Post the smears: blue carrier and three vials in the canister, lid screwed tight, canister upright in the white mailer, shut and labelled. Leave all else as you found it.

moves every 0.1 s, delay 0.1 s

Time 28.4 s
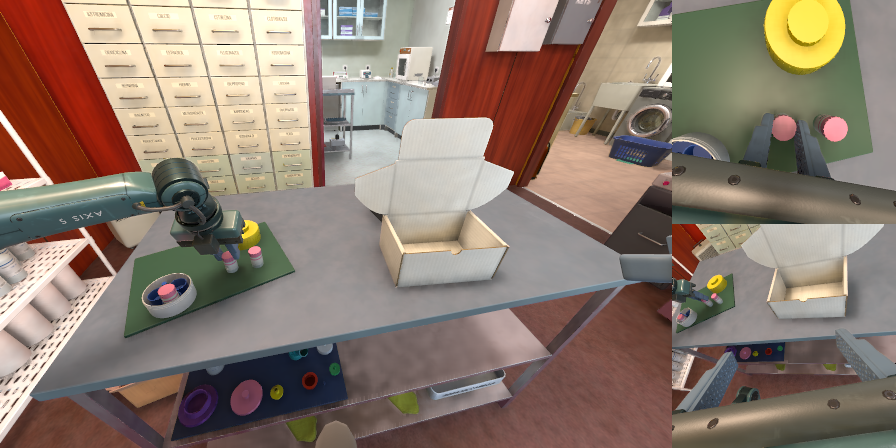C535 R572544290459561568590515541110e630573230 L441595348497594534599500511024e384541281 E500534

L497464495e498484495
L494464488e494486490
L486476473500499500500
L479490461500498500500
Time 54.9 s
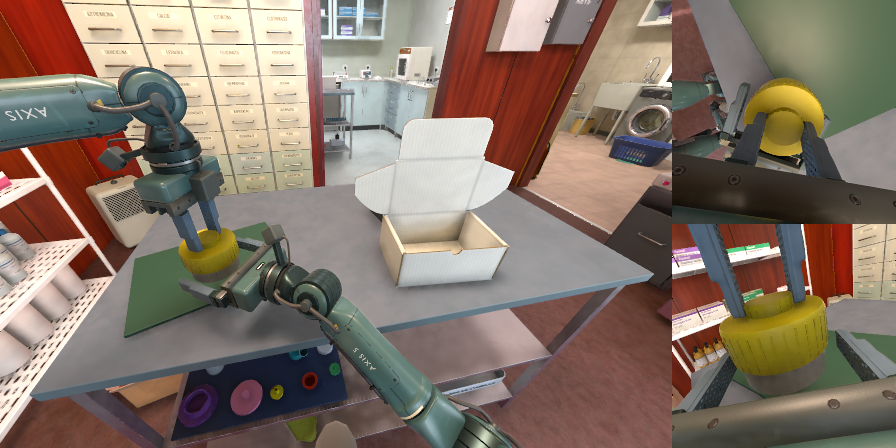C535 R441581329407503538538500593110e546614269 L444570330500600500522500598039e389520279 E500534

R501500500500500500460
R500500500500500500460
R500500500500500500460
R500500500500500500460
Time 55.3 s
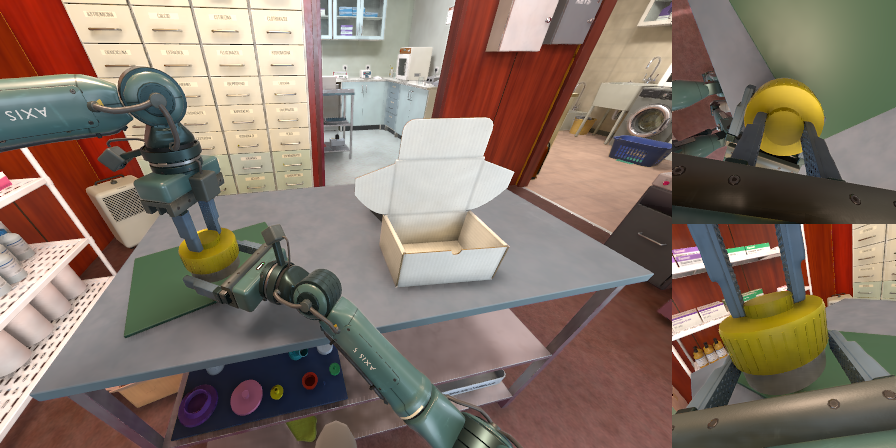C535 R442581329407503538538500593090e546614269 L444570330500600500522500598039e389520279 E500534

R500500500500500500460
R501500501500500500490
R501500501500500500490
R500500501500500500490
hold
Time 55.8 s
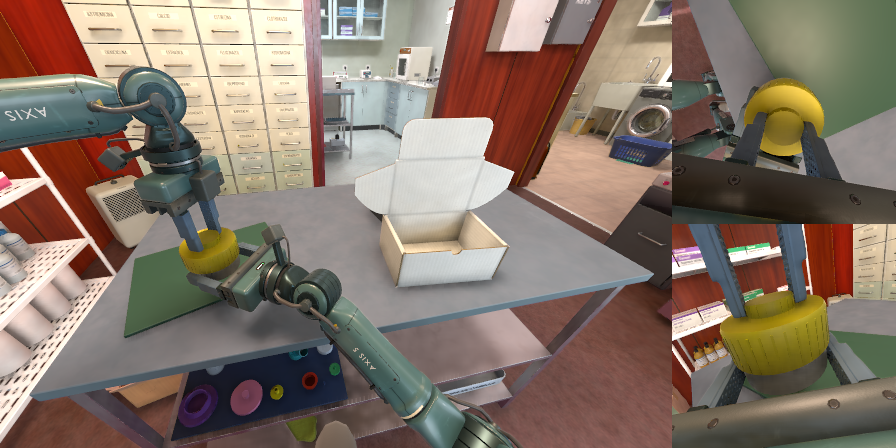C535 R442581330407503537537500593080e546614269 L444570330500600500522500598039e389520279 E500534

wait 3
L500499499500517500500
L500499499500535500500
L500500499499542500500
L500500499499543500500
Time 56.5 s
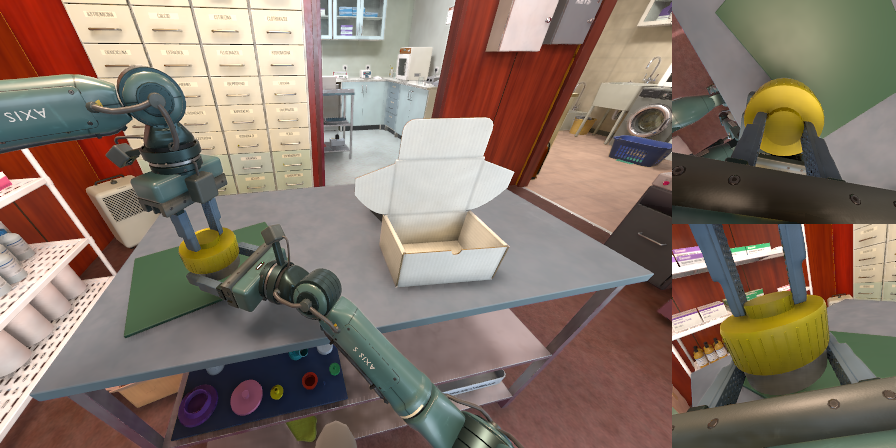C535 R441581329407503537537499593080e546614269 L444570330500600501545499589039e389521279 E500534

L500500499499543500500e499503501
L500500499499543500500
L500500499499543500500
L500500499499543500500
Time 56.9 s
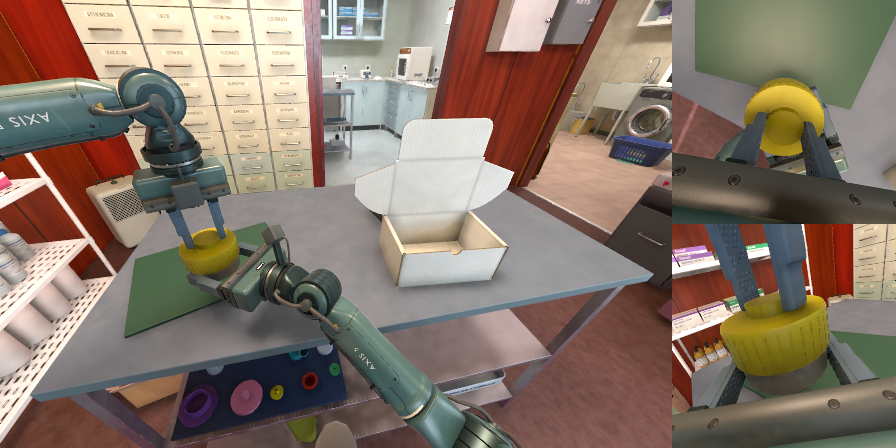C535 R441581329407503537537500593080e546614269 L444570330500600501589500546039e388523280 E500534

L500499499499543500500
L500499499499543500500e499503500
L499500499499543500500
L499500499499543500500
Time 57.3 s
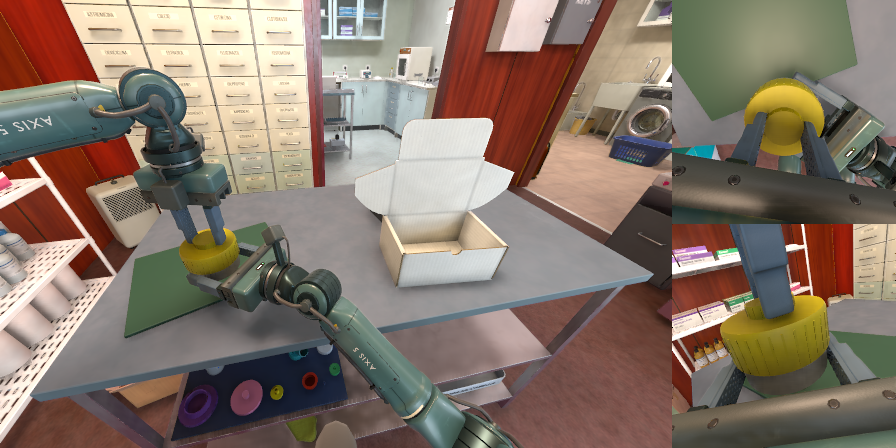C535 R441581329407503537537500593080e546614269 L444570330500600501599500484039e388525280 E500534

R501500501 L499499499499543500500
L500499499499543500500
L499500499499543500500e500502501
L499500499499543501500
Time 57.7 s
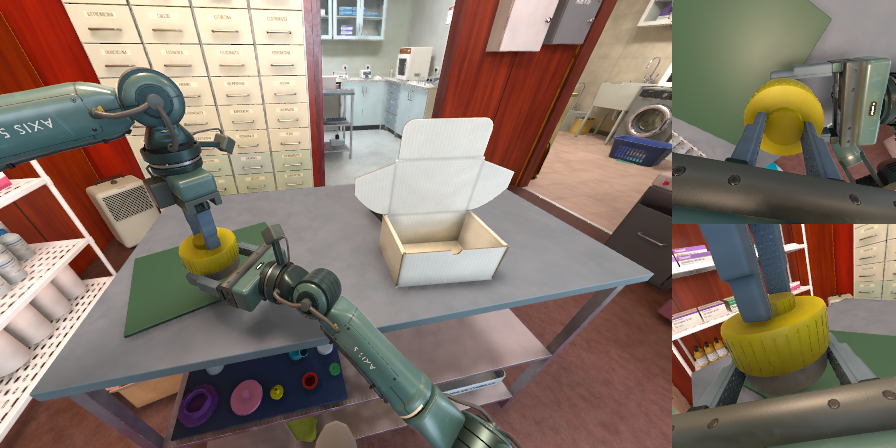C535 R441581329407503537537500593080e546614269 L445570330501600501564500423039e388527281 E500534

L499499499499542501500
L499500499499540501500
L499500499499525500500
L499499499499510500500
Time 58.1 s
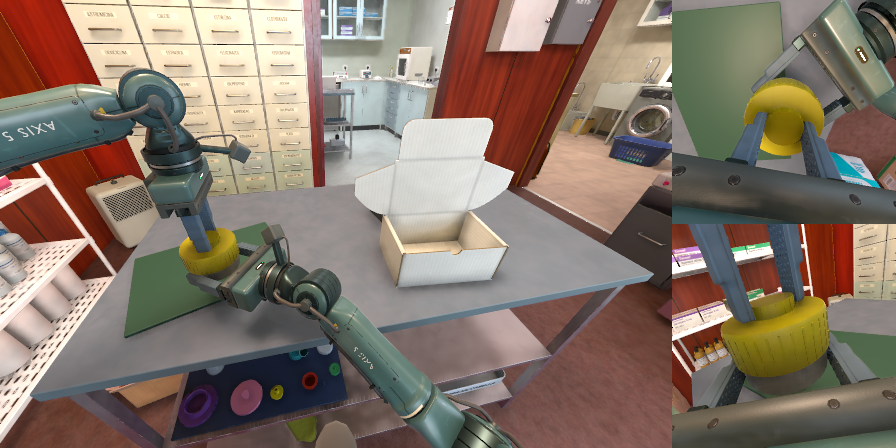C535 R441581329407503537537500593080e546614269 L445570330500600501516501401039e388529282 E500534

L499499499
hold
L499499499499503501500
L499499499499517501500
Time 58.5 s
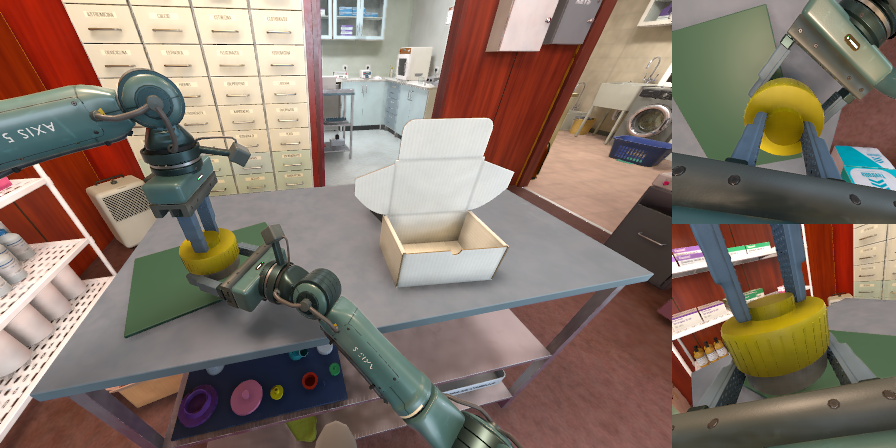C535 R441581329407503537537500593080e546614269 L445570330501600501507501400039e387529282 E500534

L499500499499532501500e500500500
L499500499499540500500
L499499499499541501500
L499499499499541501500
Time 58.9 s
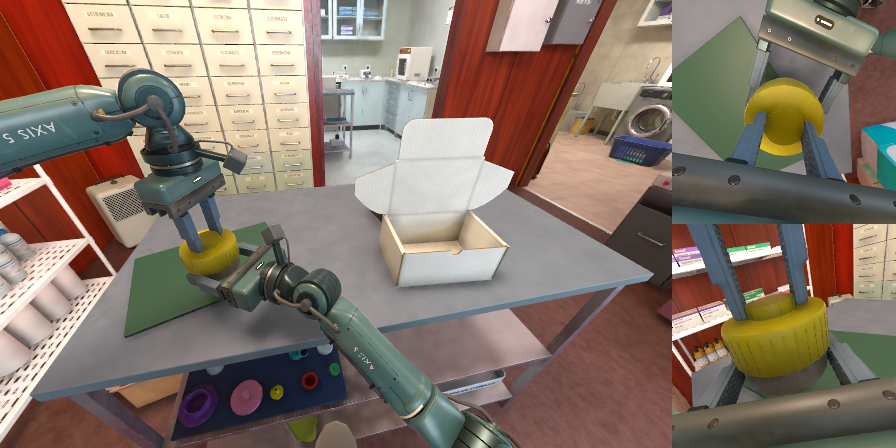C535 R441581329407503537537500593080e546614269 L445570330501600501468501405039e387529282 E500534

L499500500499541501500
L498500500499541501500
L498500499499538501500e501500501
R501500500 L499499499499524501500
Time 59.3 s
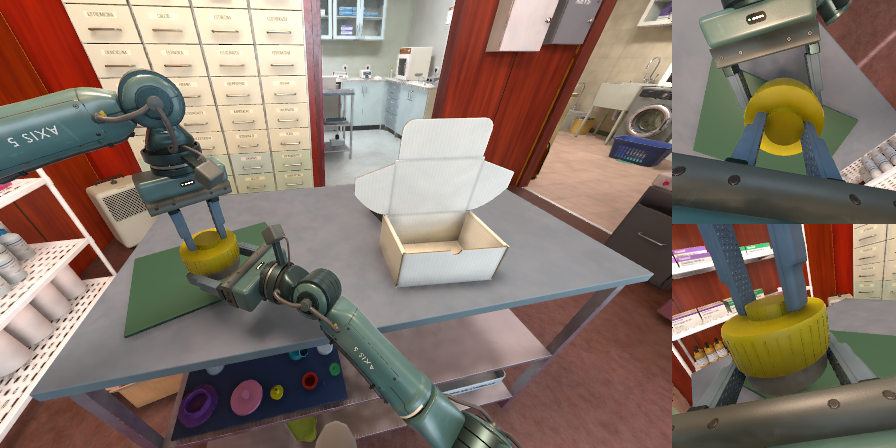C535 R441581330407503537537500593080e546614269 L445570330501600501419501441039e387532282 E500534

L499499499499509501500
hold
hold
L499500500499515501500
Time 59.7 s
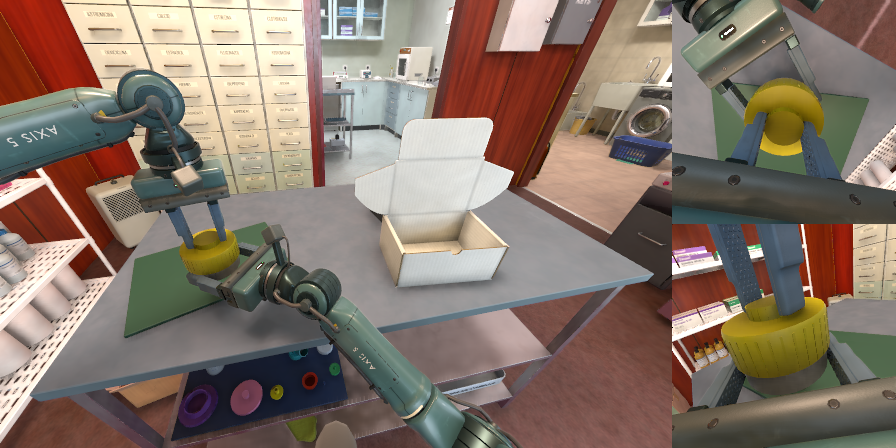C535 R441581329407503537537500593080e546614269 L445570330501600500409501459039e387531282 E500534

L499500500499531501500
L498500500499537501500
L498499500500537501500
L499499500500537501500
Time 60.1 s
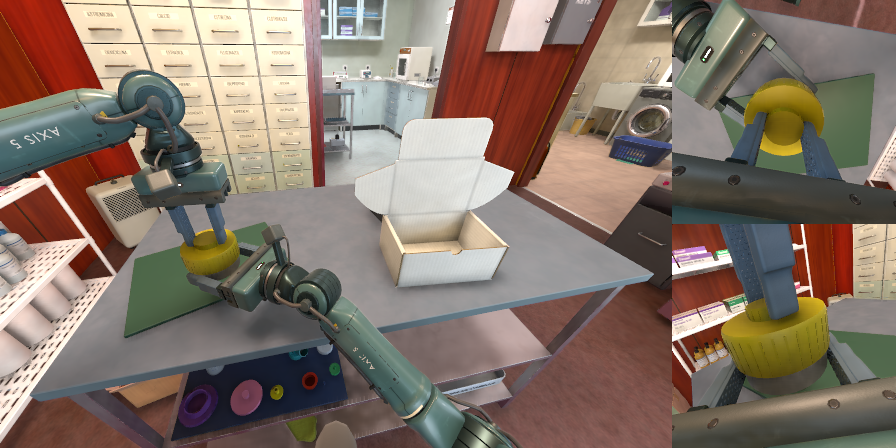C535 R441581330407503537537500593080e546614269 L445570330501600500400501495039e387533283 E500534

L499500500500538501500e501500501
L499500500500538501500
L499499499500535501500
L499499500500521501500
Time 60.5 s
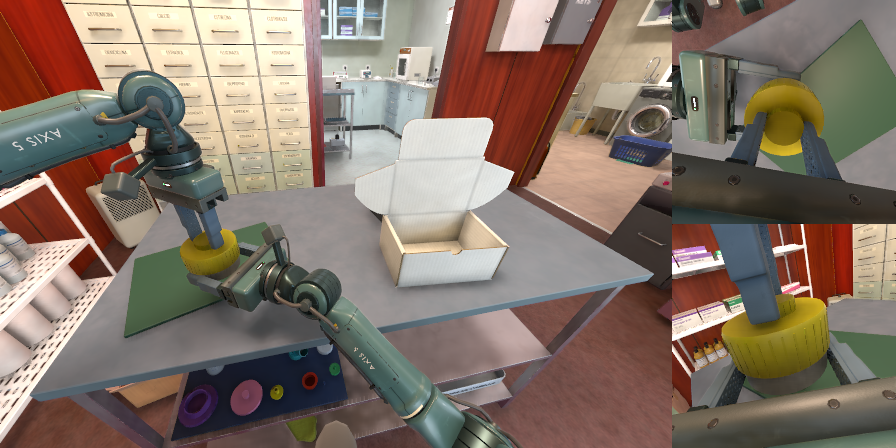C535 R441581330407503537538500593080e546614269 L445571330501600500413501549039e387534283 E500534

hold
L499499500500501501500
hold
L499500500500500501515
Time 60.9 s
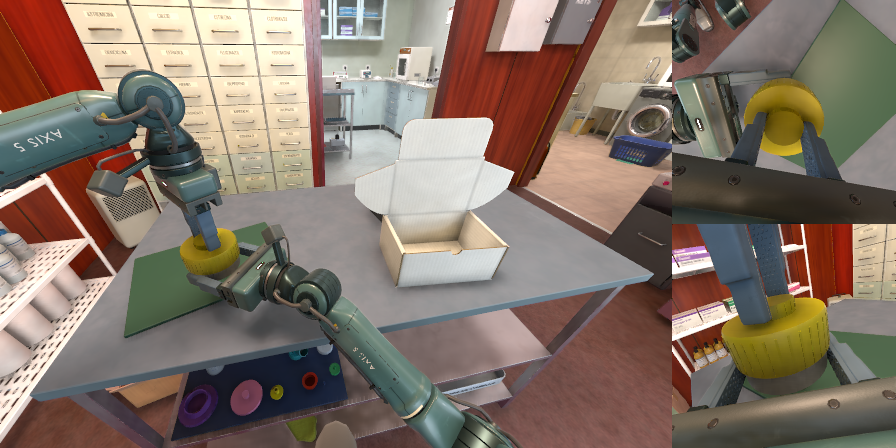C535 R441581330407503538538500593080e546614269 L445571330501600500424501565039e388534283 E500534

hold
hold
R500498499500500500500
L500500500500496501500
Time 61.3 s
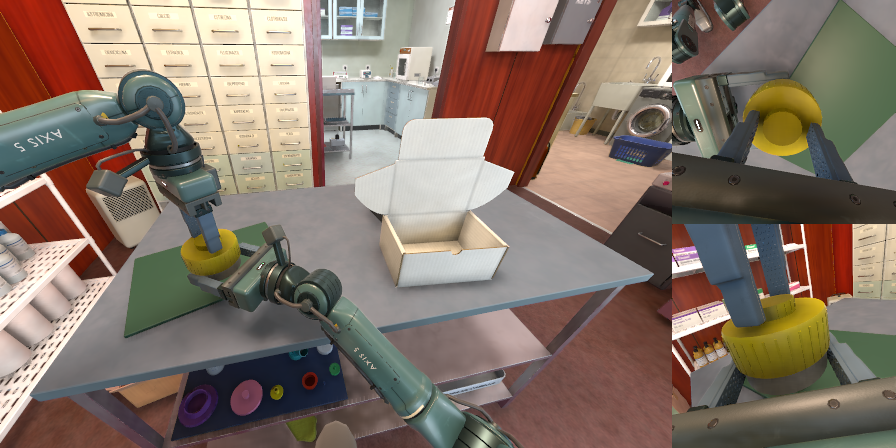C535 R442581330407503538538500593080e546614269 L444571330500600500424500565054e388534283 E500534

L500500500500479500500
L501500500500460500500
L500500499500451500500e500493498
L500500499500450500500
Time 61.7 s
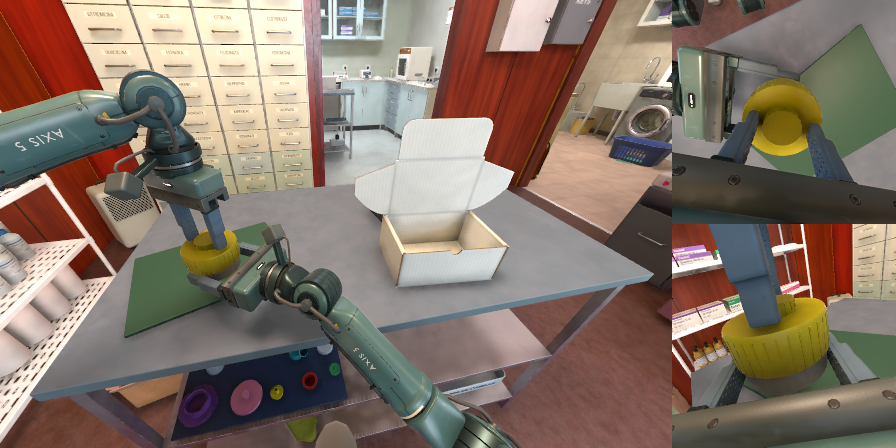C535 R442581330407504538538500593080e546614269 L444571330500600500402500521054e388533283 E500534

L500500500500451500500
L500500500500451500500
L500500500500450500500
L500500500500450500500
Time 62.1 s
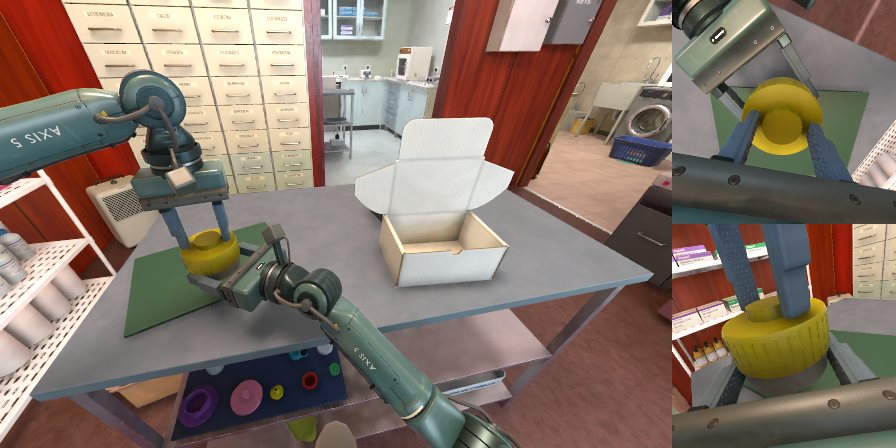C535 R442581330407503538538500593080e546614269 L444570329500600500409500458054e388532283 E500534

L500500500500450500500e500493498
L501500500501450500500
R500500500 L500499500501451500500
L500500500500450500500
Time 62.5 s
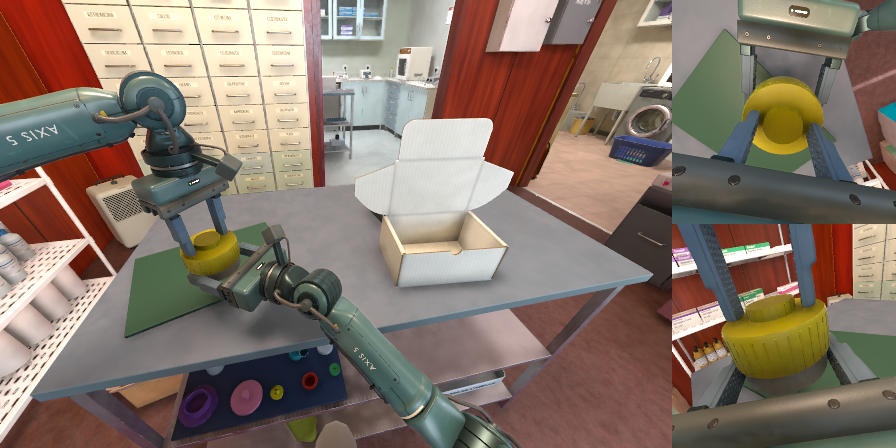C535 R442581330407503538538500593080e546614269 L444571330500600500463500407054e387530282 E500534

L500500500500450500500
L500500500500454500500e500495498
L500500500500472500500
L500500500500489500500
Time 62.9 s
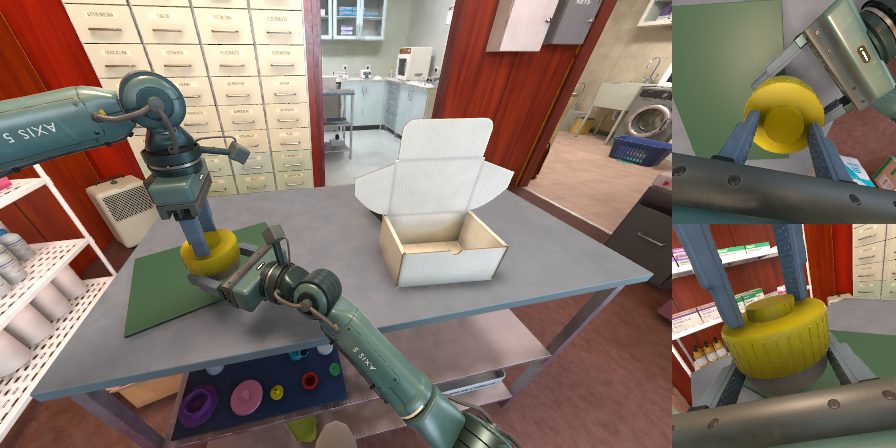C535 R442581330407504538538500593080e546614269 L444571330500600500530500405054e387529281 E500534

hold
hold
L500500500500501500460
L500500500500501500460
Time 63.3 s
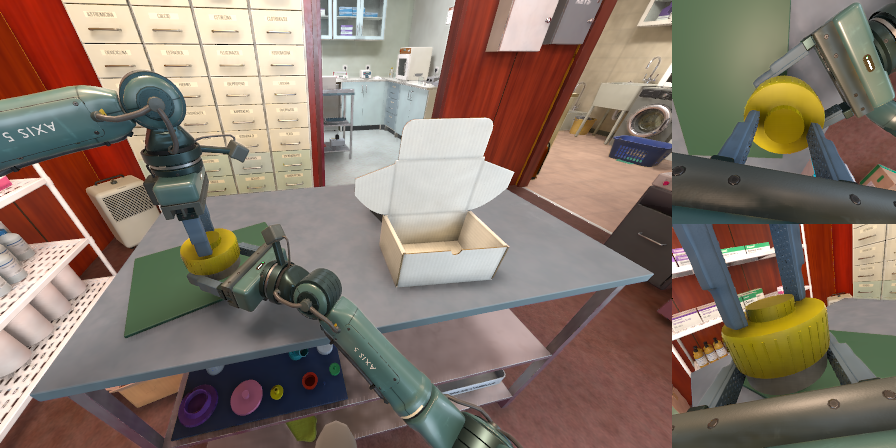C535 R442581330407503538538500593080e546614269 L444571330500600500534500406054e387528281 E500534

L500500500500500500460
L500500500500500500460
hold
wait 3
L500500499500517500500
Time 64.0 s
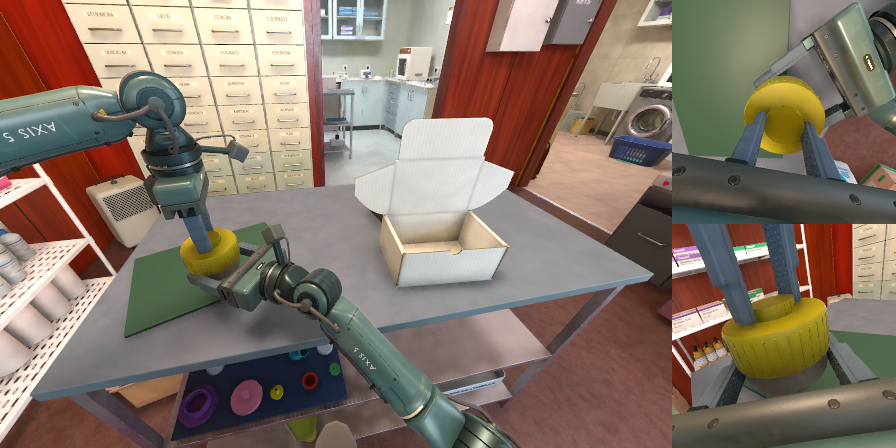C535 R442581330407503538538500593080e546614269 L444571330500600500534500406039e387528281 E500534

L500500499500534500500
L500500500500540500500
L500500500499541500500e501501501
L500500499499541500500
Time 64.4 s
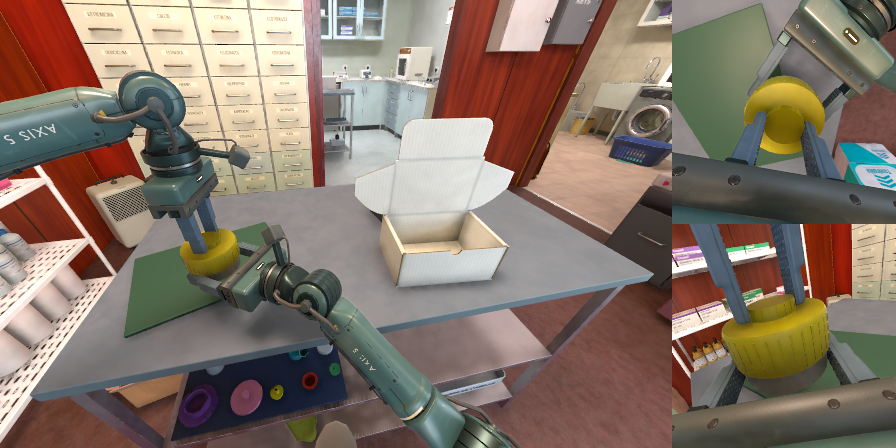C535 R442581329408503538538500592080e546614269 L444571330500600501495501400039e387530282 E500534

L501500499500541500500
L500500498499543500500
L501500498499543500500
L501500498499528501500
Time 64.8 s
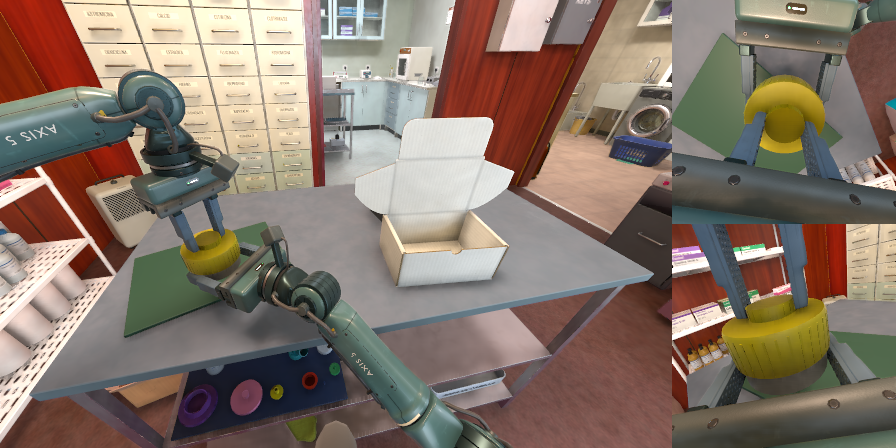C535 R442581330409503541541499591080e544615267 L444570330501600501441501419040e387531282 E500534

L500500498
hold
hold
R500500500499497500530
